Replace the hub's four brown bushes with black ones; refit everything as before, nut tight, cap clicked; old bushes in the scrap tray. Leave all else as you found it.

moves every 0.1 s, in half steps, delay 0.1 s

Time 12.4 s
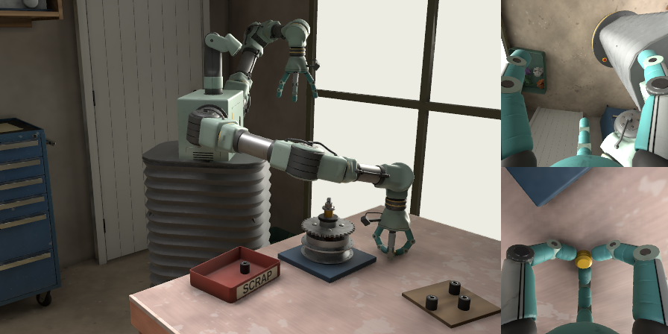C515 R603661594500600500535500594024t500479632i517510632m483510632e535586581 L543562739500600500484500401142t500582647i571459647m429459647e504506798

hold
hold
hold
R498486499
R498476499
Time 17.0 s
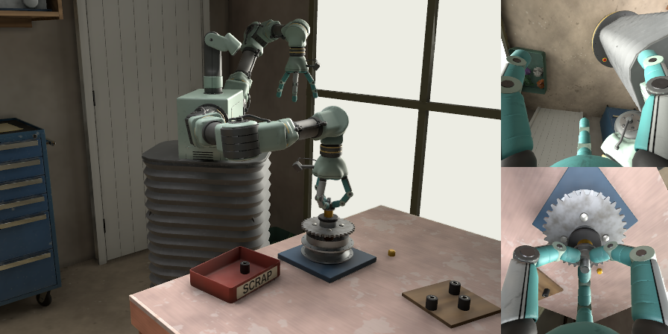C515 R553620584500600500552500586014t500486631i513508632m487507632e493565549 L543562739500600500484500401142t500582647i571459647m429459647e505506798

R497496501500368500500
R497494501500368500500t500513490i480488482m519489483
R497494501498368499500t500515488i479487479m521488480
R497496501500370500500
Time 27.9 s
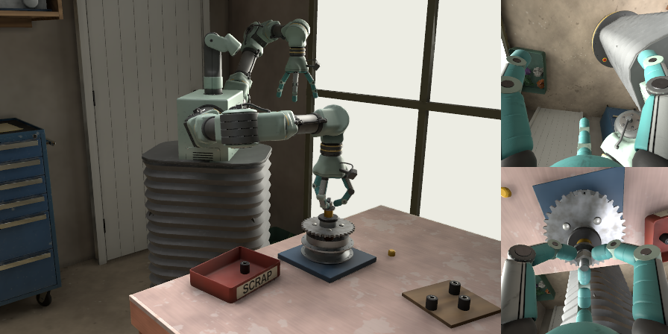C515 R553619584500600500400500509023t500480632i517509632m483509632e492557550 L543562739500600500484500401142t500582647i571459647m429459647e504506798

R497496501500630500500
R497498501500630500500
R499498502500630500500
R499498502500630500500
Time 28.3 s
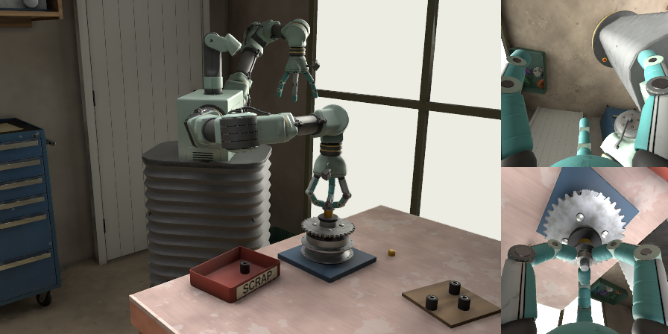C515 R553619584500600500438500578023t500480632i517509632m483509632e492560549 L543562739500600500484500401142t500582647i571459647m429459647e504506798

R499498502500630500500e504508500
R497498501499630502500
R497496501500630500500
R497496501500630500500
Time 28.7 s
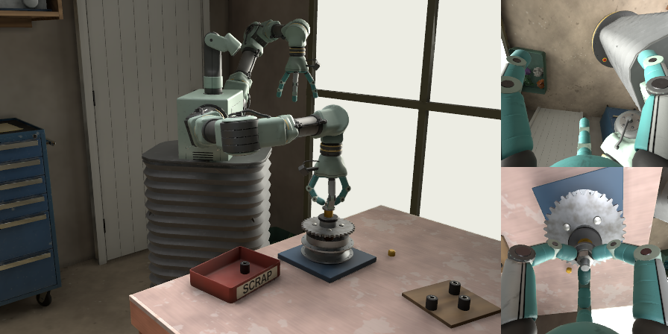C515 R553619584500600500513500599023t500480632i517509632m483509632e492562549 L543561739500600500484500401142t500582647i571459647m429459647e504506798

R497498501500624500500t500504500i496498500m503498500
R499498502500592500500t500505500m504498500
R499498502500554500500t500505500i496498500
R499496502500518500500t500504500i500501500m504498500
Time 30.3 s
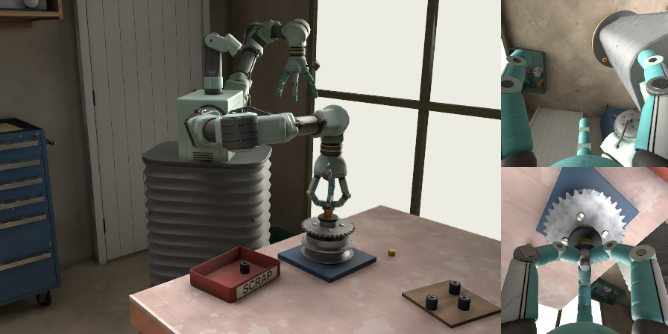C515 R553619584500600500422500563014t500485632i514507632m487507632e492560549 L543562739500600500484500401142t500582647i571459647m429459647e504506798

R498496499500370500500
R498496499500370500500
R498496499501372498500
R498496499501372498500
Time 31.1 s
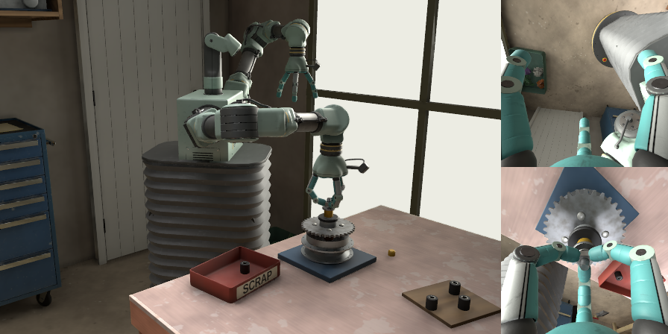C515 R553619585500600500439500421014t500485632i514507632m487507632e492555550 L543562739500600500484500401142t500582647i571459647m429459647e504506798

R498496499500370500500
R498496499500370500500
R498496499500370500500
R498496499500370500500
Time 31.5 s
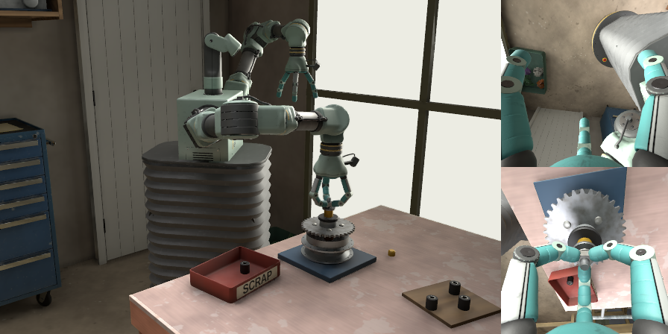C515 R553619584500600500515500401014t500485632i514507632m487507632e492553551 L543562739500600500484500401142t500582647i571459647m429459647e504506798

R498496499500370500500i486494491m512492490e504482506
R498496499500370500500
R500494500500378500500
R500496500500414500500
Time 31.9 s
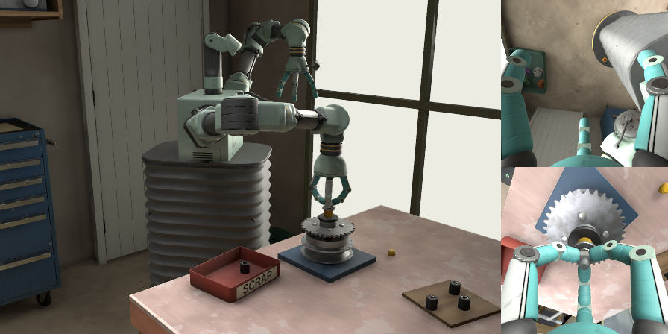C515 R553619584500600500581500442014t500485632i514507632m487507632e492550551 L543562739500600500484500401142t500582647i571459647m429459647e504506798

hold
hold
R497496501500498500500
hold
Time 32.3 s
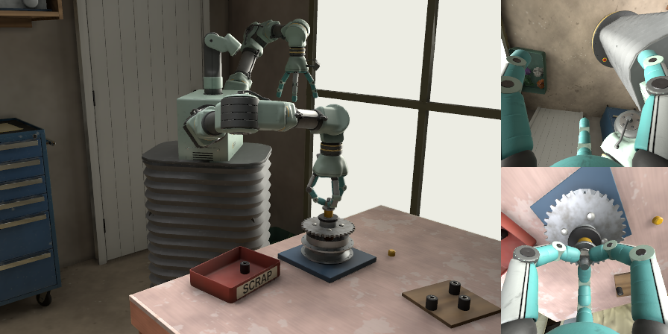C515 R553619584500600500594500466014t500485632i514507632m487507632e492549552 L543562739500600500484500401142t500582647i571459647m429459647e504506798

hold
R500496500500498500500t500506496i491496494m508495494
R500496500500500500500t500502499i497499498m503498498
R500496500500536500500t500499500i501500500m499500500
R499496502500578500500t500498500i502501500m498501500
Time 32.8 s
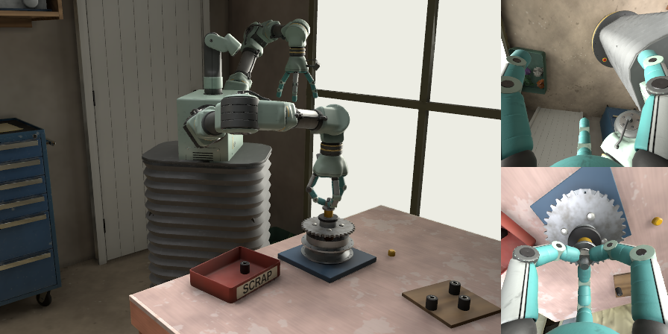C515 R553619584500600500594500466015t500484632i514507632m487507632e492549552 L543562739500600500484500401142t500582647i571459647m429459647e504506798

R499496502500610500500t500497500i502502500m497502500
R497496501500620500500i502502500
R497498501498622499500
R497498501498624499500t500499499
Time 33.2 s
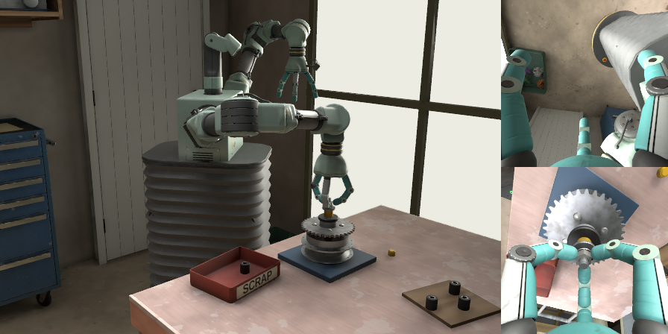C515 R553619584500600500555500416021t500481633i517509633m484509632e492551551 L543562739500600500484500401142t500582647i571459647m429459647e504506798

R497498501498624499500e504506500
R497498501500624500500
R497496501500622500500m499501500
R497496501500622500500t500500501i500501500
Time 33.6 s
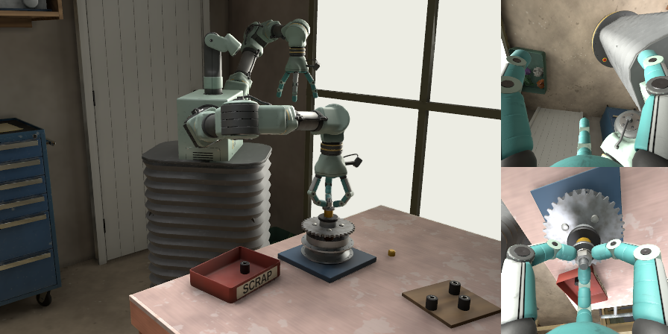C515 R553619584500600500482500402023t500480632i517509633m484509632e492553551 L543562739500600500484500401142t500582647i571459647m429459647e504506798

R499496502498622499500
R497498501498624499500
R497498501498624499500e504508500
R497498501501624498500
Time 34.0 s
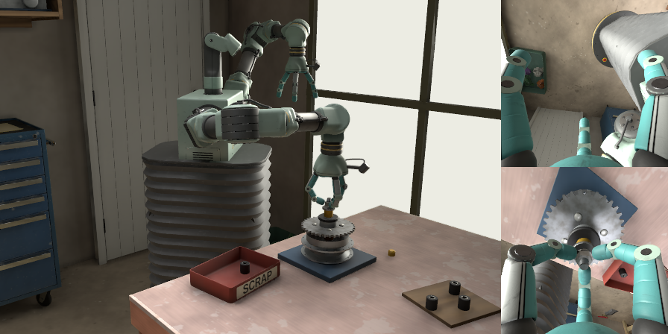C515 R553619584500600499419499441024t500480633i517510633m483510632e492555550 L543562739500600500484500401142t500582647i571459647m429459647e504506798

R499496502500622500500
R499498502500622500500
R499498502498622499500
R497498501498622499500
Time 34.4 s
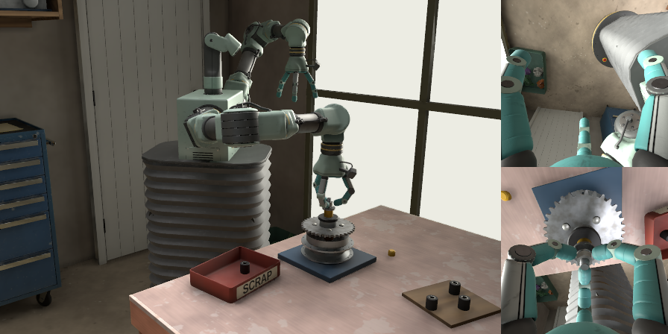C515 R554619584500600500401500512024t500480633i517510633m483510632e492557550 L543562739500600500484500401142t500582647i571459647m429459647e504506798

R497496501498624499500e504508500
R497496501500624500500
R497496501500624500500
R497498501500616500500t500504500i496498500m503498501
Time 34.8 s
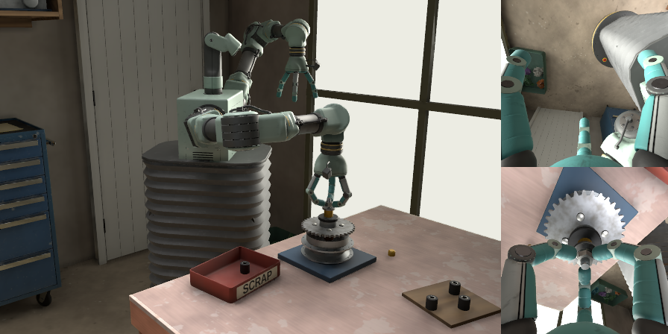C515 R553619584499600500437500577024t500480633i517510633m483510632e493559550 L543562739500600500484500401142t500582647i571459647m429459647e504506798

R499498502500586500500t500505500m504498501
R499498502500550500500t500505500i496497500m504498500
R499498502501518498500t500504500i499500500m505497500
R497496501501492498500t500501499i497498498m503498498
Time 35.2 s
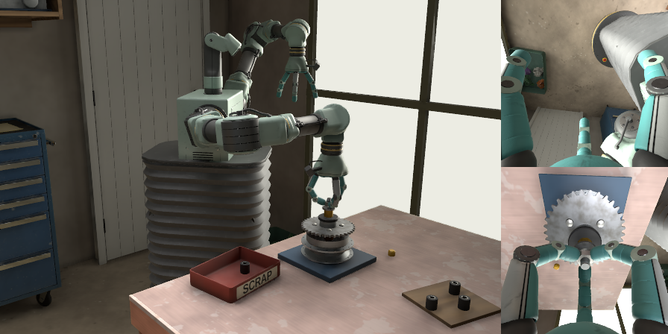C515 R553619584499600500480500598017t500484633i515508633m486509633e493561549 L543562739500600500484500401142t500582647i571459647m429459647e504506798

R497496501500448500500t500505496i491495494m508495494
R497498501500406500500t500506495i488494492m510494492e501486503
R499496502500378500500i490494492
R497496501500368500500t500506496i490494493
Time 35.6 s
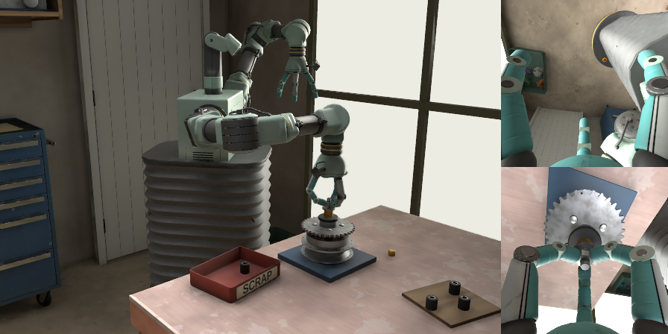C515 R553619584500600500448500585014t500485632i513508632m487508633e493560549 L543562739500600500484500401142t500582647i571459647m429459647e504506798

R497496501500366500500t500507495i488493491m512493491
R497496501500364500500t500508494i487493490m513492490
R497496501501364498500t500509494i486493490
R498494499501364498500e502480505
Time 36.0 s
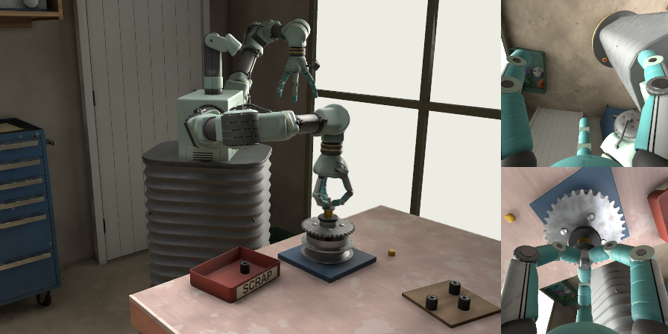C515 R553619584499600500402499519014t500485632i513507632m487508632e492558550 L543562739500600500484500401142t500582647i571459647m429459647e504506798

R498494499501366498500
R498494499500366500500
R498496499500366500500
R498496499500366500500
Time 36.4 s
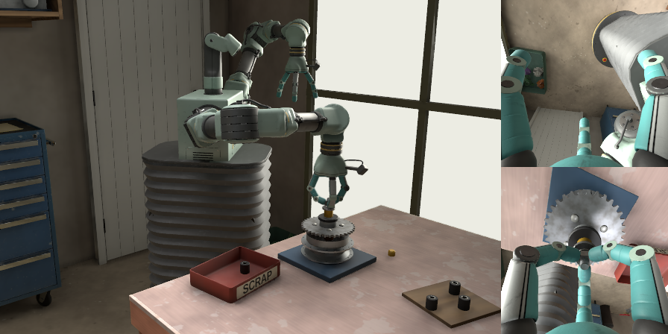C515 R553619584500600500420500440014t500485632i513507632m487508632e492555550 L543562739500600500484500401142t500582647i571459647m429459647e504506798

R498496499501366498500
R498496499501364498500
R498496499500364500500
R498496499500364500500e504482506
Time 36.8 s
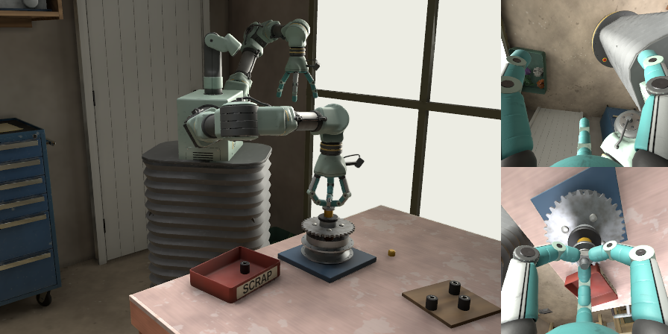C515 R553619584500600500490500401014t500485632i513507632m487508632e492554550 L543562739500600500484500401142t500582647i571459647m429459647e504506798

R498496499500366500500
R498496499500366500500
R498496499500366500500
R500496500500372500500
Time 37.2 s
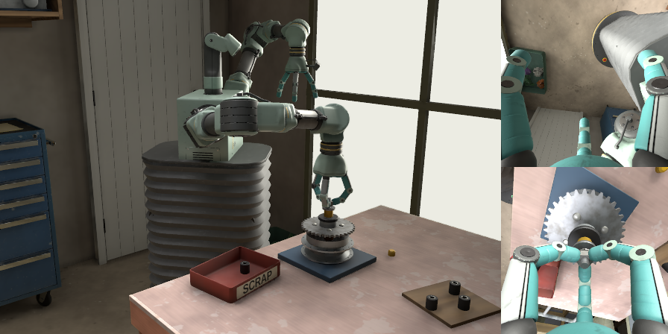C515 R553618584500600500567500425014t500485632i514507632m487508632e492551551 L543562739500600500484500401142t500582647i571459647m429459647e504506798

R500490500500410500500
R499486502
R497486501
R497492501t500506496i490497494m508494494
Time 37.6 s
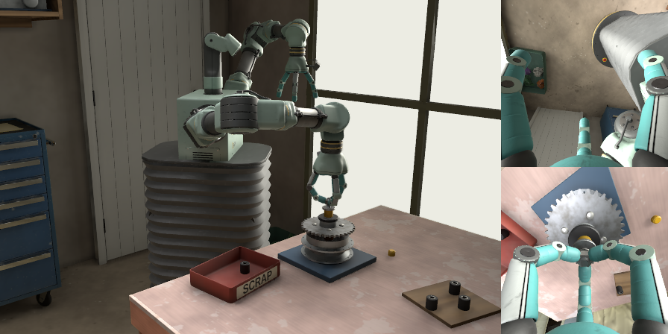C515 R553617584500600500594500466014t500485632i514507632m487508632e492549551 L543562739500600500484500401142t500582647i571459647m429459647e504506798

hold
hold
R497486501
R497476501
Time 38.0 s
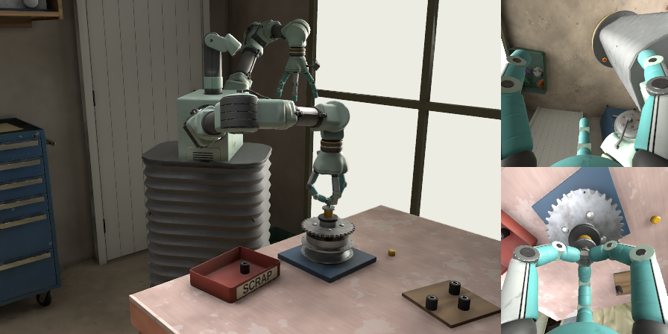C515 R553617584500600500594500466014t500485632i514507632m487508632e492549552 L543562739500600500484500401142t500582647i571459647m429459647e504506798

R499468502
R499470497501502498500
R498478479501518498500
R498492457500540500500
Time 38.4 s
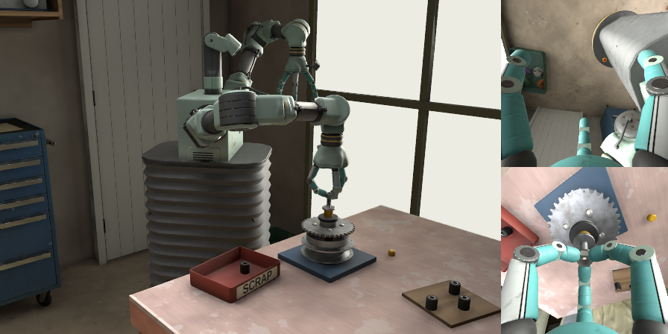C515 R554612584500600500594500465014t500485632i513507632m487508632e491547552 L543562739500600500484500401142t500582647i571459647m429459647e504506798

R498516433500562500500
R499538416500578500500
R497554406500586500500
R497560404497590501500
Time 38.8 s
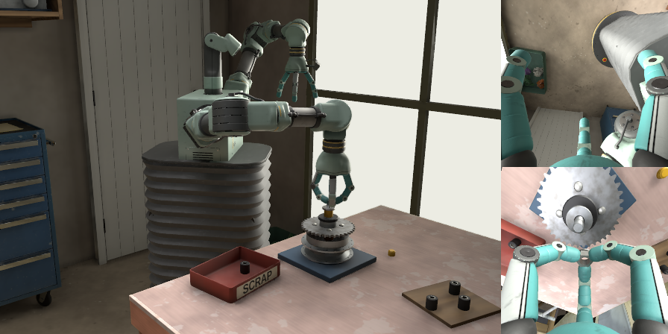C515 R553616572500600501574500432014t500485632i513507632m487508632e487551550 L543562739500600500484500401142t500582647i571459647m429459647e504506798

R497562406498590499500
R497564411498590499500i489497493m509493493
R497568415498588499500t500507495i488496492m511493491
R498572418498588499500t500508494i486495491m512492490
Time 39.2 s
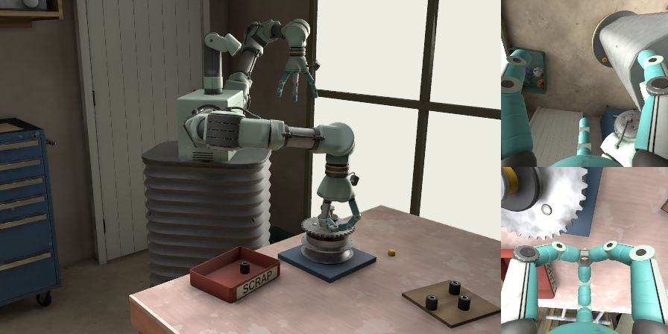C515 R553628555500600500526500404014t500485632i513507632m487508632e484558547 L543562739500600500484500401142t500582647i571459647m429459647e504506798

R498576422498590499500t500509494i486494490m513491490
R498580427500590500500
R496584437500588500500
R498584446498582499500
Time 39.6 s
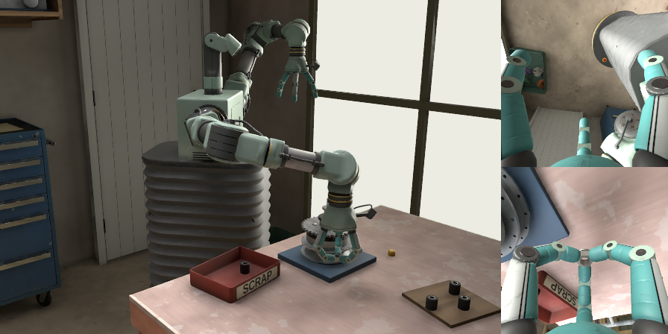C515 R553642541499600500472500404014t500485632i513507632m487508632e484565546 L543562739500600500484500401142t500582647i571459647m429459647e504506798

R498576462498570499500
R499562478498556499500
R497544492499534497500
R498528499t500505497i490497494m508493494
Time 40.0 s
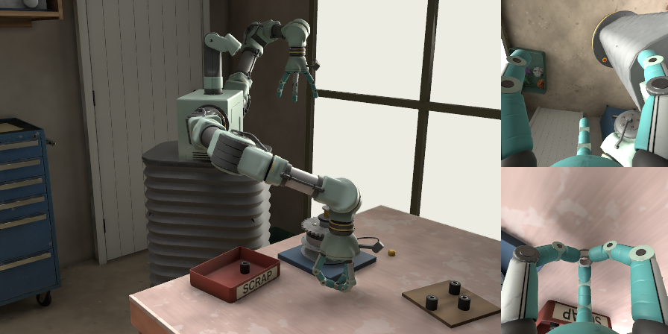C515 R553656534499600500435500424014t500485632i513507632m487508632e488572547 L543562739500600500484500401142t500582647i571459647m429459647e504506798

R497518501
R499516502500500500500t500504497i492498495m506495495
Rt500502499i497499499m503499499
Rt500499500i501500500m500501500
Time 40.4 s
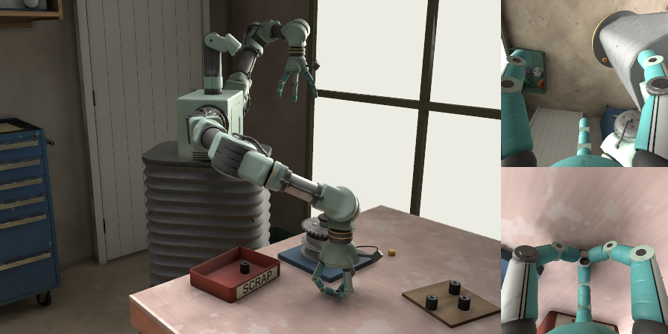C515 R553660534500600500432500426014t500485632i513507632m486507632e488574547 L543562739500600500484500401142t500582647i571459647m429459647e504506798

Rt500498500i502501500m499502500
Rt500497500i503501500m498502500
Rt500496500i503502500m497502500
Rt500495500i504503500m496502500
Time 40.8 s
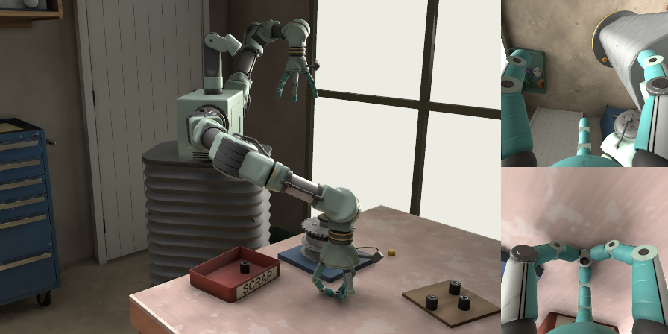C515 R553661534500600500432500426019t500482632i516508632m485509633e489575547 L543562739500600500484500401142t500582647i571459647m429459647e504506798

Rt500497500i503502500
hold
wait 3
R499486502t500500501
R499476502
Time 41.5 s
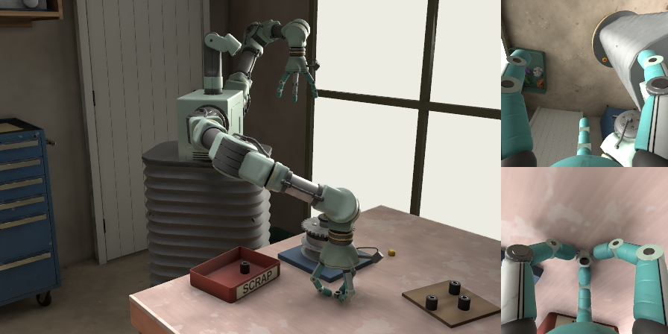C515 R553661534500600500432500426027t500478632i519511632m481511633e489575547 L543562739500600500484500401142t500582647i571459647m429459647e504506798

R498470504
R498468505t500496500i503502500m496502500
R499456513t500492500i507504500m493504500
R497438525
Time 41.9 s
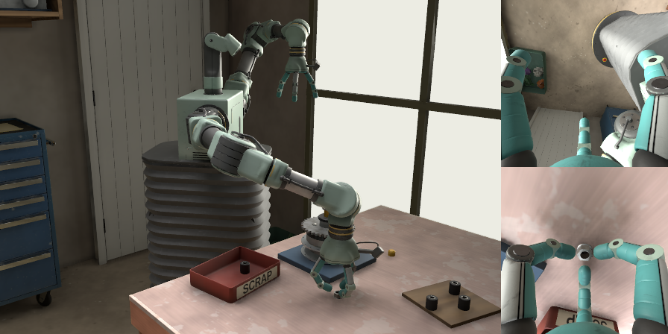C515 R553657534500600500432500426029t500478633i520511632m481511633e488573547 L543562739500600500484500401142t500582647i571459647m429459647e504506798

R499418550
R499406574m498501500
R500402592
R498402600
